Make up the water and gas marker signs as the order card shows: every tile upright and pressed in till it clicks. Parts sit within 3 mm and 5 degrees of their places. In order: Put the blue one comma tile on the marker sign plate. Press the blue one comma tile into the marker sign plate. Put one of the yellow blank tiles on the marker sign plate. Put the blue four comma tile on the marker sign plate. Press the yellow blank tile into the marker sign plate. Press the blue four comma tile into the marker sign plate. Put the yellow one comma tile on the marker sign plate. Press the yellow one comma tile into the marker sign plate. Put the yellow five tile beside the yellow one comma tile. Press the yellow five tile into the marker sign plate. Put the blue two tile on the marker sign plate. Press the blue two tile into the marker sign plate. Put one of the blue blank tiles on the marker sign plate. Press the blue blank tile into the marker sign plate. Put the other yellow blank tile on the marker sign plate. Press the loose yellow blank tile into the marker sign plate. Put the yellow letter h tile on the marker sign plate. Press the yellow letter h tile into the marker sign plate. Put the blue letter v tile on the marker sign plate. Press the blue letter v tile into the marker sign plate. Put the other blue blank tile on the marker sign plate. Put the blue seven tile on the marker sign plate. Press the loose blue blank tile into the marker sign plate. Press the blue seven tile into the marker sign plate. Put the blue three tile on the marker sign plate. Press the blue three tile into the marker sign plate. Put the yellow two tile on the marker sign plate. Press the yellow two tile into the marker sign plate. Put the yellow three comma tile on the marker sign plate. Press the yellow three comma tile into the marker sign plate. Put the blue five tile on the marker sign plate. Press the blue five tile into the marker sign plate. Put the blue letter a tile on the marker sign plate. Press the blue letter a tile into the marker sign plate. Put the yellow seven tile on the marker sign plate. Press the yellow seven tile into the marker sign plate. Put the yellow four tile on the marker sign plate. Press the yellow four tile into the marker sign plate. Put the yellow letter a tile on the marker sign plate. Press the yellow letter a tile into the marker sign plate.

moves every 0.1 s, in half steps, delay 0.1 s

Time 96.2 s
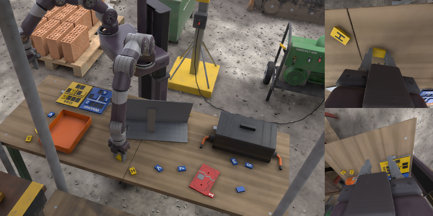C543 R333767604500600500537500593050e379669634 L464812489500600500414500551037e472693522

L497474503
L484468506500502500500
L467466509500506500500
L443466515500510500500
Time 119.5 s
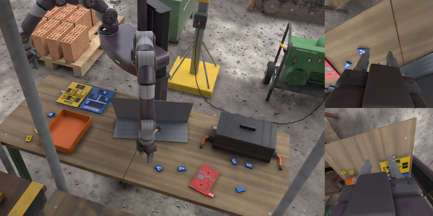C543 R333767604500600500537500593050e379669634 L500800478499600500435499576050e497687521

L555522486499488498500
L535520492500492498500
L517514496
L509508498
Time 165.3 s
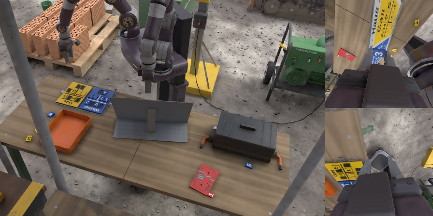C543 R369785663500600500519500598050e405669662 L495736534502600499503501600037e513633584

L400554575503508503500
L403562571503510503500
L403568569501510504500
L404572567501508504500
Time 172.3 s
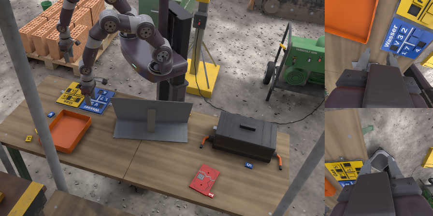C543 R369785662501600500519500598050e406669662 L419783560499600500516500599050e454665567

L538436384498482500500
L543446381498482500500
L549458380499482498500
L556468380499482498500
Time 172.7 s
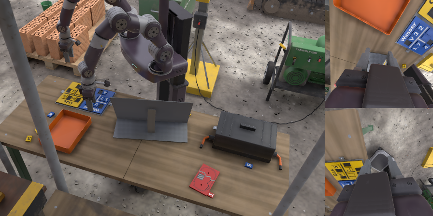C543 R370785662501600500519500598050e406669662 L426770536499600500502500600050e465657555

L567488383498482500500
L578506389498482500500
L592524401499482498500
L600534411499482498500
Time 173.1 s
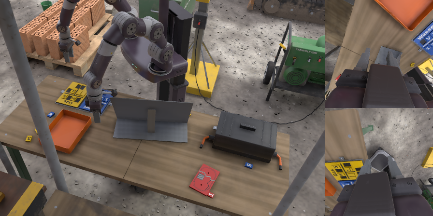C543 R370785662501600500519500598050e406669662 L439767511499600500489500599050e473657543

L608536421498482500500
L610534426498482500500
L614532427498482500500
L615530431499482498500
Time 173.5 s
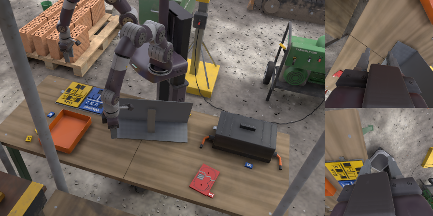C543 R370785662500600500519500598050e406669662 L460774493499600500477499597050e483662531

L608528436499482498500
L598526441498482500500
L584524452498484500500
L569522461499488498500
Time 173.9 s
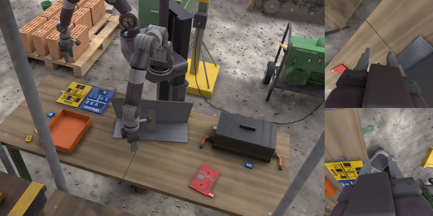C543 R370785662500600500519500598050e406669662 L482780479499600501464499593050e495668521

L552520473499492498500
L535518484498494500500
L519512490498496500500
L509508498
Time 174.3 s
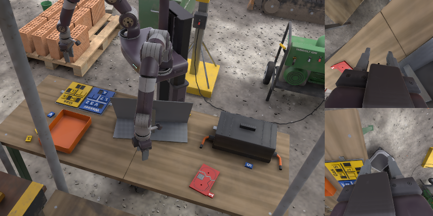C543 R370785662500600500519499598050e405669662 L493785473499600500458500591050e502673516

hold
hold
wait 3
L500498502
L499498504
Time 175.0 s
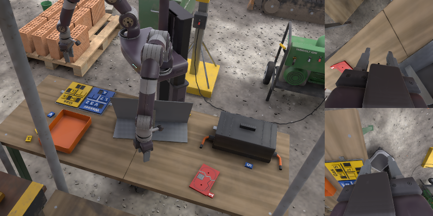C543 R370785662500600500519499598050e405669662 L494786472500600500457500590050e502674515

hold
hold
hold
B501501503
B503503511
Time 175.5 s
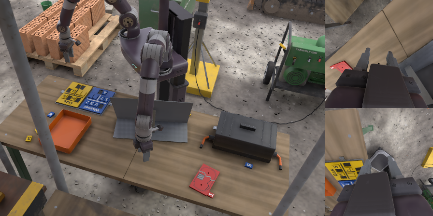C543 R370785662500600500519499598050e405669662 L494786473500600500457500590050e502673515

B506506522
B509509535
B512512546
B515514556
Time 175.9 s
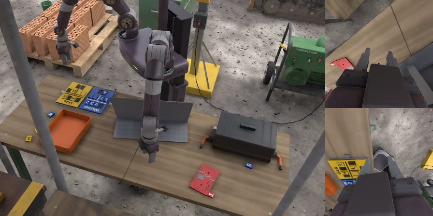C543 R367785652500600500514500599050e403669653 L503786470500600499452500588050e508674512

B517516564
B518518571
B520520576
B521521579
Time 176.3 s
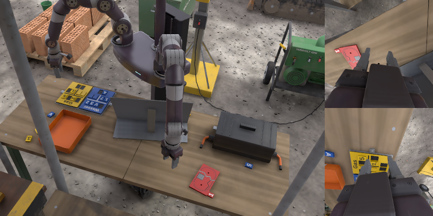C543 R363785617500600501495499600050e398669625 L529786463500600500437500577050e527673506

B521521580
B520521579
B519520576
B518519571
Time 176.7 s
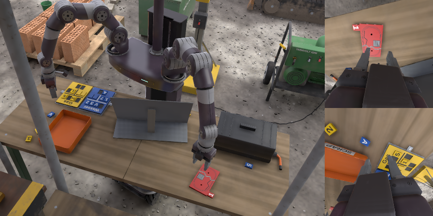C543 R367785572500600501472499596050e399669589 L565786461500600500420500560050e552673503

B516517564
B514514556
B512511546
R497500503498500500500 B510509535
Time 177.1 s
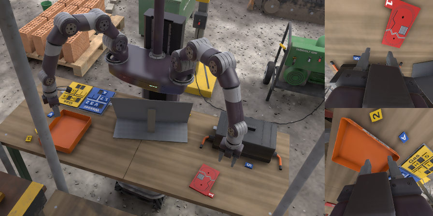C543 R378785538500600501454499589050e407669560 L594786467500600500410500544050e573673505

B507506523
B503503511
hold
hold
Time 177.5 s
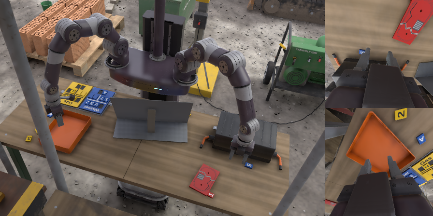C543 R384785525500600500448500585050e411669549 L605786470500600500407500537050e581673507

R499498504
hold
hold
hold
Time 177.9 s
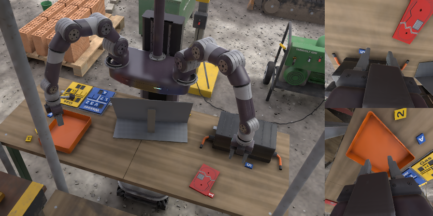C543 R384785525500600500448500585050e411669549 L604786471500600500407500537050e581673507

hold
hold
R495486503 L503484505
R485476503 L511476507
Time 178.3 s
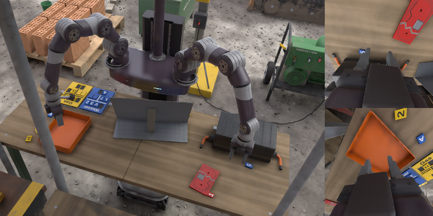C543 R384785525500600500448500585050e411669549 L604786470500600500407500537050e581673507

R464490506 L529496515
R440514508 L550530524
R420536509 L565556528
R407548510 L573568532
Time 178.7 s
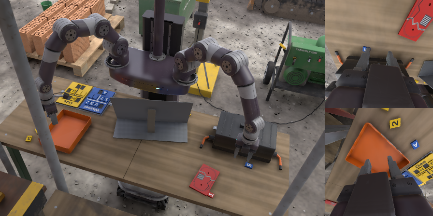C543 R375785526500600500448500585050e407670551 L612788474500600500407500537050e585675509

R403556512 L567566530
R406556512 L554556525
R421552512 L535546517
R436546509 L518536511
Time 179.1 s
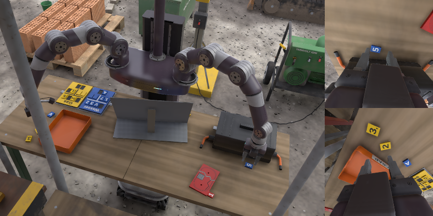C543 R356796529501600500448500585050e395685552 L625801479499600500407499537050e595687510

R457540506500502502500 L507522506
R476532505 L501510502
R489520502 L502504500
R498510501
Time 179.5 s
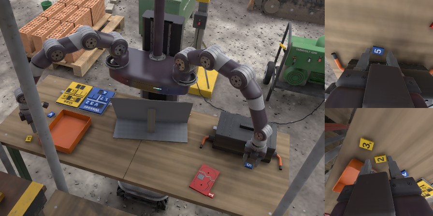C543 R348804530501600500448500586050e389697553 L626806480500600500407500537050e597692510

R500504502
L500498502
hold
hold
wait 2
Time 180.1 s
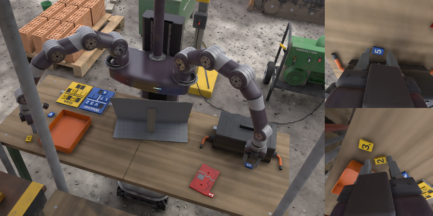C543 R347805530500600500448500586050e389698553 L627806479500600500407500537050e597693510

hold
hold
R498500501
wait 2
R501498502
hold
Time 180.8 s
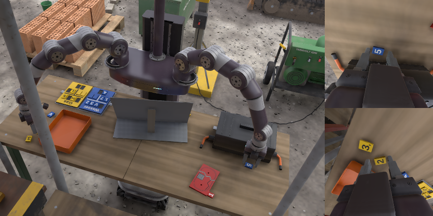C543 R347805530500600500448500586050e389698553 L627806479500600500407500537050e597693510

R504504507498498500500
R508510510
R511512513500498500500
R511514513
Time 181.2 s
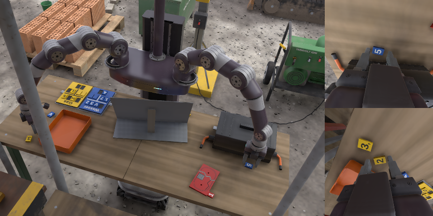C543 R348806530500600500448501585050e389698553 L627806479500600500407500537050e597693510

R508518510500498500500
R503520505
R501516502
R500510502
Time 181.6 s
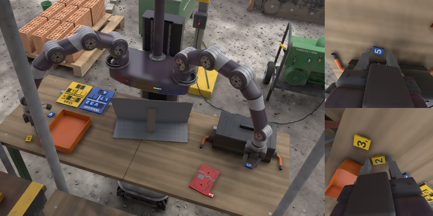C543 R350810532500600500447500585050e389700553 L627806480500600500407500537050e597693510

hold
R500500502500500502476
hold
hold
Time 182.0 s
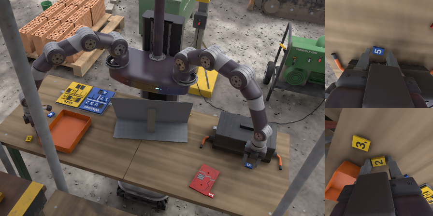C543 R350811532500600500447500585038e389701553 L627806479500600500407500537050e597693510

hold
R500496502
R501486502
R501476504
R504468515500502500500
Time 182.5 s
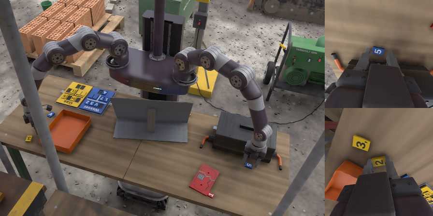C543 R350810532499600500447500585037e389700553 L627806479500600500407500537050e597693510

R508464529500506498500
R513462550500514498500
R520464573500522498500
R525466594500530500500
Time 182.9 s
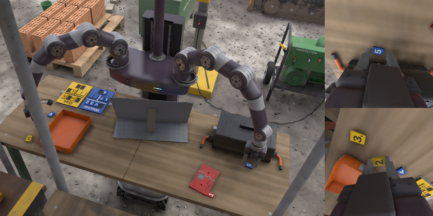C543 R351803538500600500451500587037e390692557 L627806479500600500407500537050e597693510

R531468610500536500500
R535474618500540498500
R541482619502542499500
R548496616502544499500
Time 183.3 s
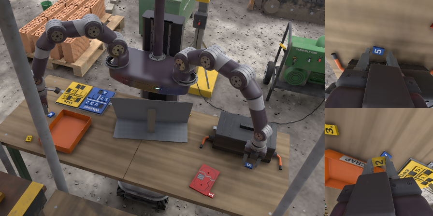C543 R358797559500600499474501597037e391680570 L627806480500600500407500537050e597693510

R553506614502544499500
R550514607500544498500
R546518598500542500500
R538522581502536500500
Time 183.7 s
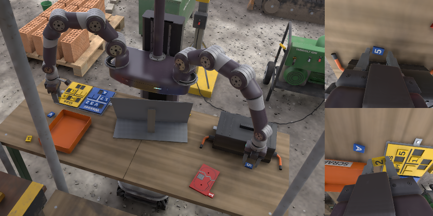C543 R369798582500600499506501600037e392676584 L627806480500600500407500537050e597693510

R532524565502530499500
R522524546502522499500
R513520530500514500500
R506514516500508500500
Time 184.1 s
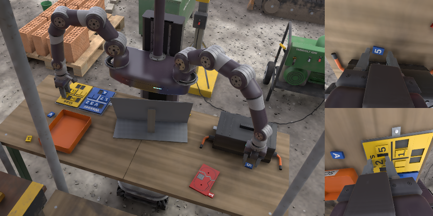C543 R376803596500600500528500596037e392678594 L627806480500600500407500537050e597693510

R502510507
hold
hold
hold
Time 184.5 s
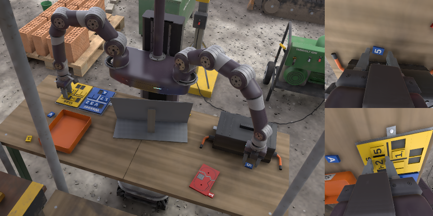C543 R377805598500600500531500595037e391680596 L627806480500600500407500537050e597693510

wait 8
R504508501
R506516501
R506518501
R502516500
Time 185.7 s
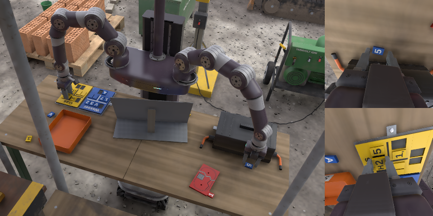C543 R378807598500600500531500595037e391682596 L627806480500600500407500537050e597693510

R500514500
R500512500500500500510
R500506502500500500508
hold
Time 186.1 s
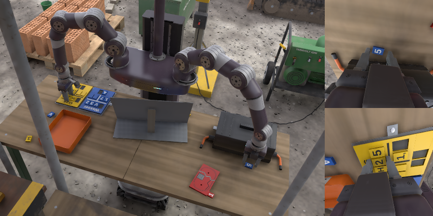C543 R378810598500600500531500595047e390685596 L627806480500600500407500537050e597693510

hold
R500498500
R500488500
R500480502
R500484502
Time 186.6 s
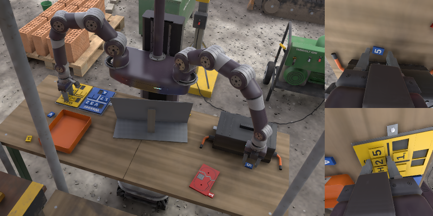C543 R378809598500600500531500595045e390684596 L627806480500600500407500537050e597693510

hold
hold
R498500500500500500479
hold
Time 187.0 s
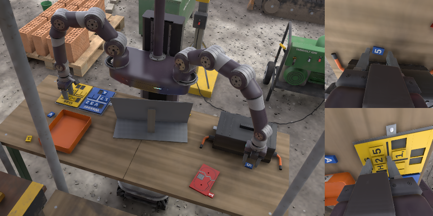C543 R378807598500600500531500595045e391682596 L627806480500600500407500537050e597693510

hold
hold
R500500502
R500508502
R500514502
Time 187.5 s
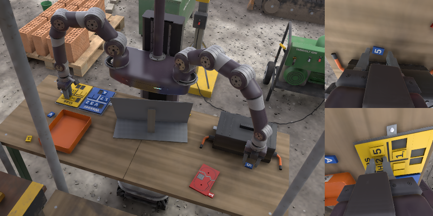C543 R378807598500600500531500595024e391682596 L627806480500600500407500537050e597693510

R502518500
R502520500
hold
hold
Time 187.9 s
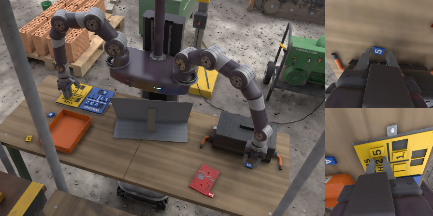C543 R378809598499600500531500595024e390684596 L627806480500600500407500537050e597693510

hold
R502510500
R500498500
R498484493
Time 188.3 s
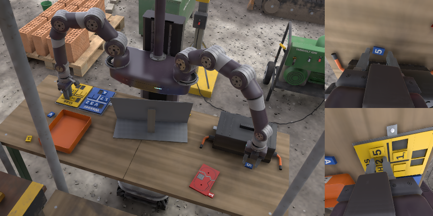C543 R378809598500600500531500595024e390684596 L627806480500600500407500537050e597693510

R491470479500498500526
R481464458500496500500
R472464438500494500500
R460466416500490500500
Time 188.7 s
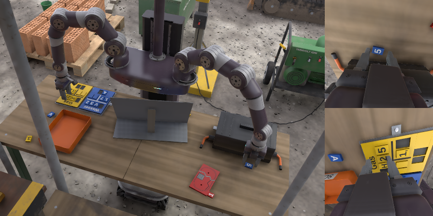C543 R376804594500600500530500595050e391679592 L627806480500600500407500537050e597693510

R451470398500488500500
R445474386500488500500
R444478382498488500500
R443486379498486500500
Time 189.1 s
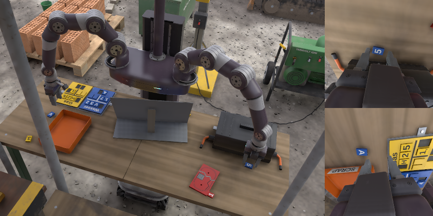C543 R366797573500600501522499597050e392677577 L627806480500600500407500537050e597693510

R443496379498486500500
R445506378498486500500
R449512379498488501500
R456518384498488501500
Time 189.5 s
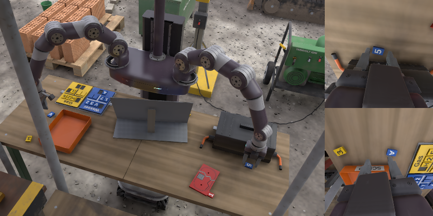C543 R354796548501600501513499599050e391683563 L627806479500600500407500537050e597693510

R464520395498488501500
R470522412498488501500
R476522430498490501500
R483522451498492501500
